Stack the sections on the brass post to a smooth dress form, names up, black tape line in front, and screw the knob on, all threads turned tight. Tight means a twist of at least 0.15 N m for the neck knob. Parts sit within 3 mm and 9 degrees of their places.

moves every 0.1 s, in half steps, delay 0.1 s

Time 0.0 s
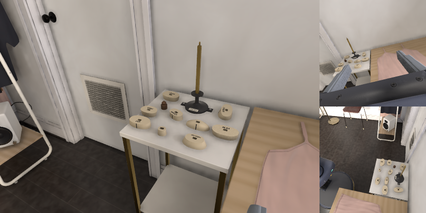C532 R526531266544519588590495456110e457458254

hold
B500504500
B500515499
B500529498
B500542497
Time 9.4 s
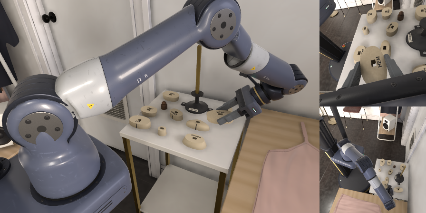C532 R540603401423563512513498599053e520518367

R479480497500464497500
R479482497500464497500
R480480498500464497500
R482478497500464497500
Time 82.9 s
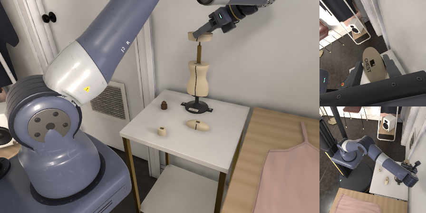C532 R529547449430559541559513580050e501495378

R499520496507498499500
R500526497506500501500
R499526498
R499534498
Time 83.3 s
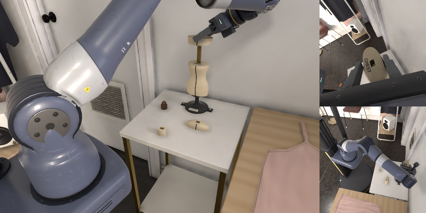C532 R529551449430557543558511581050e502495378

R499542498
R499556498
R499564498
R499554498
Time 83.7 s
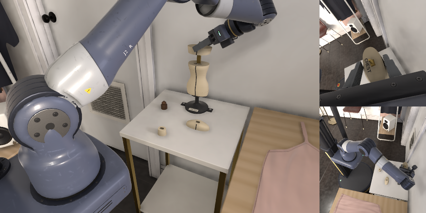C532 R529563449430557543558511581050e504500379

R499534498
R499516498
hold
hold
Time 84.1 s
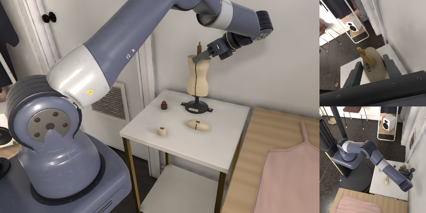C532 R529569449430557543558511581050e505502380

R499502498500500500518
hold
hold
hold
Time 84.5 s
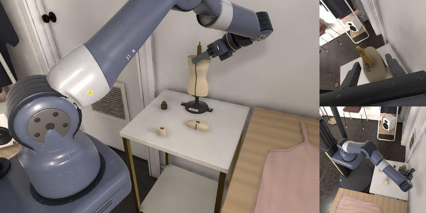C532 R529570449430557543558511581065e505502380

hold
hold
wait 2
R518486488
R539474475
